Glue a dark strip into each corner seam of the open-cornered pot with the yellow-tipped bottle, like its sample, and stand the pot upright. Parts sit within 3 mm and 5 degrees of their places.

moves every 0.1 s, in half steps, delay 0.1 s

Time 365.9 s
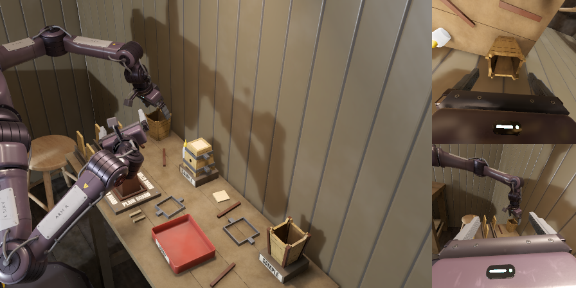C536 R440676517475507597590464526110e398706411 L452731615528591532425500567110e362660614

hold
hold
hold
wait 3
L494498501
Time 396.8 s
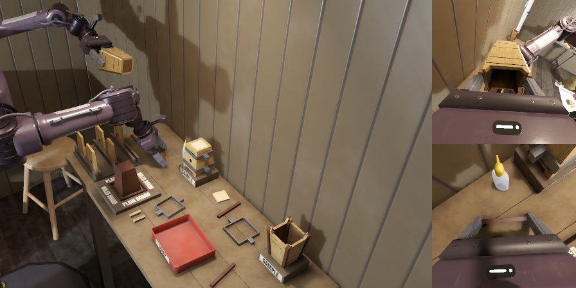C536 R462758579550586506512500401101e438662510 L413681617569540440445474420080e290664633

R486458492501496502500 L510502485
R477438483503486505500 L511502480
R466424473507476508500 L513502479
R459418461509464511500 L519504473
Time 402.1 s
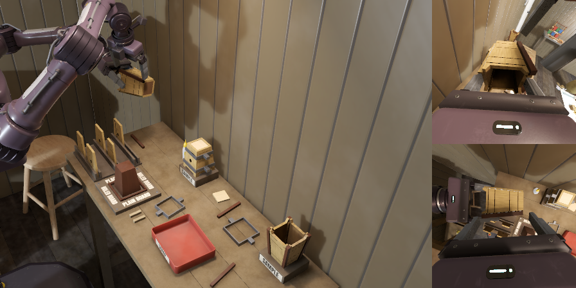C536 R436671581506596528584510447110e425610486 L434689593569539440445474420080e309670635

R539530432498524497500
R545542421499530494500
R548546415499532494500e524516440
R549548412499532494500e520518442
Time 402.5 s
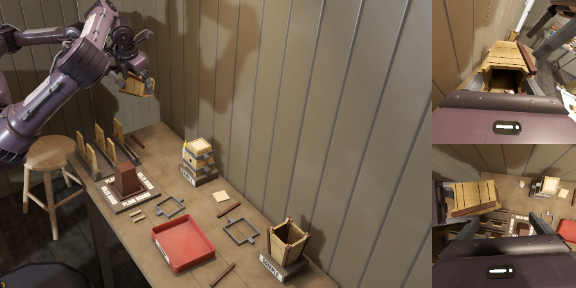C536 R445678568513596525574507433110e430612476 L434689593569540440445474420080e309670635

R549546412499532494500e519522445
R549548412497532495500e519526448
R549548412497534495500e515526450
R549548412499534494500e512528452
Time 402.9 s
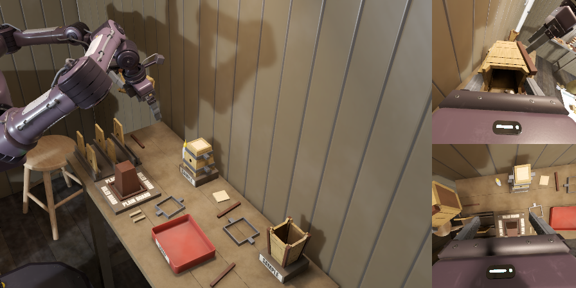C536 R456689549523595519555504416110e434617462 L434689592569540440445474420080e309670635

R547546413499532494500e509528451
R546546411499532494500
R548546410499532494500
R547546413497532495500
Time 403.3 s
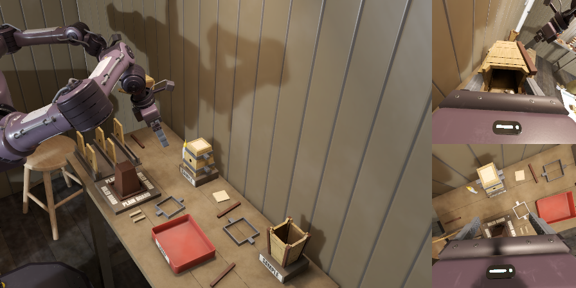C536 R467700530531594512532501405110e436623450 L434689592569540440445474420080e309670635

R547546413497532495500
R547546413498532492500e501528465
R546546411498534492500
R544544412499534494500
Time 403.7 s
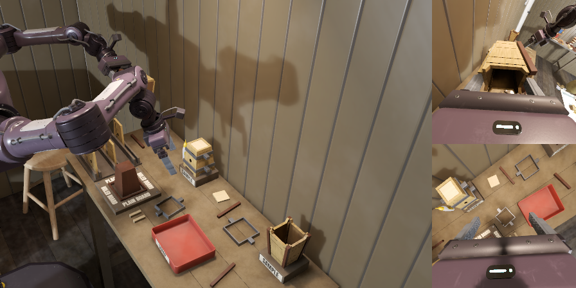C536 R480712508538593500504499400110e437633438 L434689592569540440445474420080e309670635

R544546412499532494500
R547546413498532492500
R546546411497532495500
R544546412497532495500
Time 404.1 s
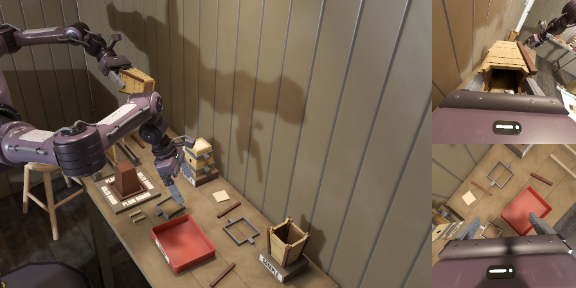C536 R490723489540591490479498402110e436642430 L434689592569540440445474420080e309670635

R545546414498532492500e500544479
R544544412498534492500e498544480
R544544412499534494500e499540487
R544544415499532494500e500534491
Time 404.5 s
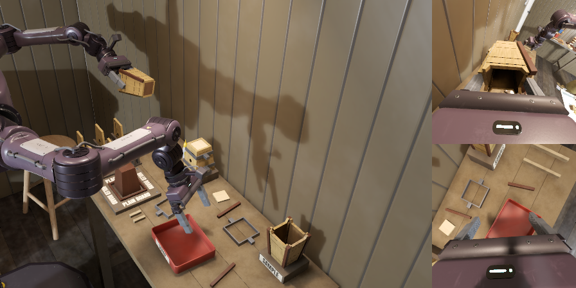C536 R500732472540589479458498409110e435649426 L435689592569540440445474420080e309670635

R543546413499532494500e503528498
R540544422499528494500e505528501
R536544434499522494500
R525540456498514497500
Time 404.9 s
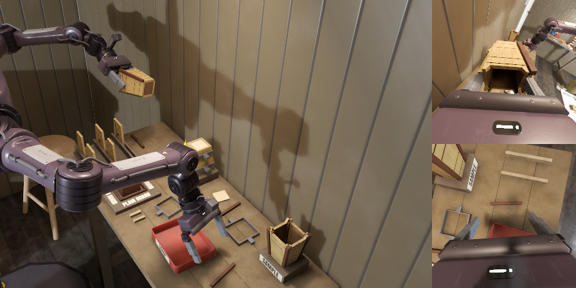C536 R511744452538587469437499422110e435658424 L435689592569540440445474420080e309670635

R518530478e510514513
R507516492
R498504497499500498500
hold
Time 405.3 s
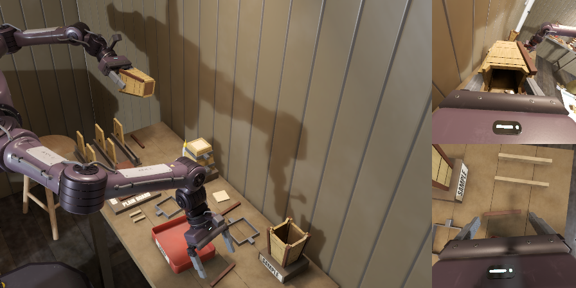C536 R513749449537587467435499424110e436660425 L435689592569540440445474420080e309670635

hold
hold
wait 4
R496496505
hold
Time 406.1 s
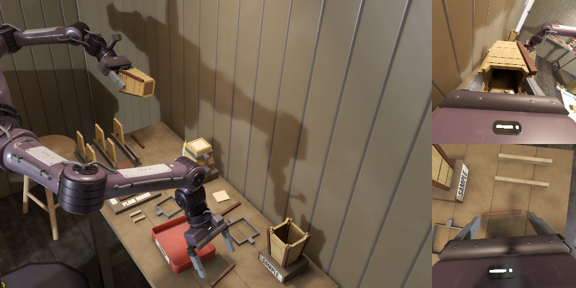C536 R513749449538587467435499424110e436660425 L435689592569540440445474420080e309670635

hold
hold
R502508496
R509518492502500499500
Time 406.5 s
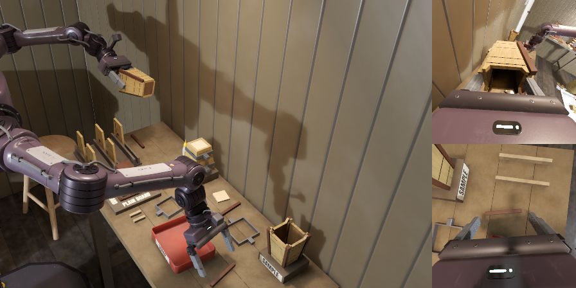C536 R514750449538586467435500424110e437660425 L435689592569540440445474420080e309670635

R514524492
R514528492
R509526492e511516512
R507520492e509512511
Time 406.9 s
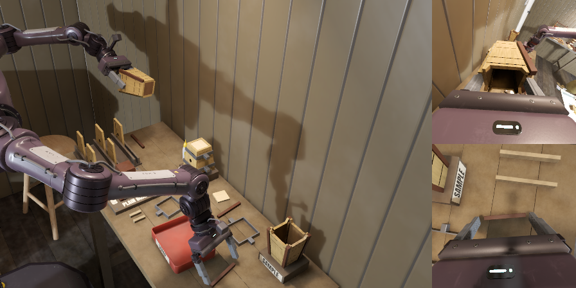C536 R517756447538587468435500424110e438662427 L435689592569540440445474420080e309670635

R503510494e506504510
R499500498
hold
R496496500500500500480
hold
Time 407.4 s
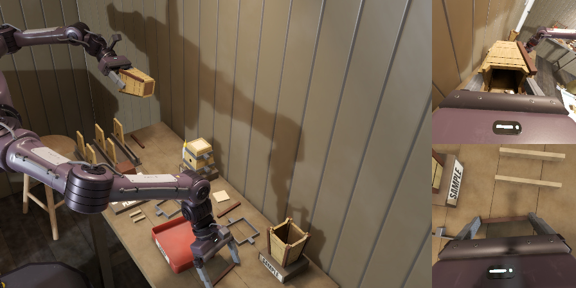C536 R518758446538587468435500424110e439663428 L435689592569540440445474420080e309670635

hold
hold
hold
hold
R493480504 L498498501504500495500
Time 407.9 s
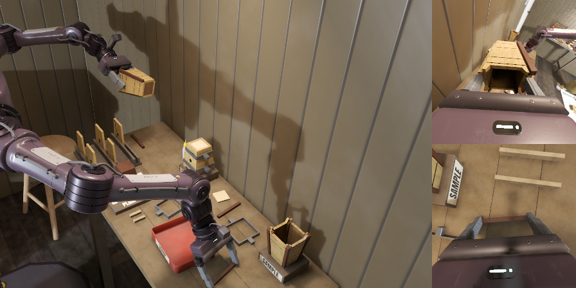C536 R518757446538587468435500424101e439663428 L435689592569540440445474420080e309670635

R487460514500498500500 L498498501509500492500
R478442533502490499500 L497498502515500489500
R468434553501480497500 L497498502520500486500e496492500
R463434572501470497500 L498498504524498482500
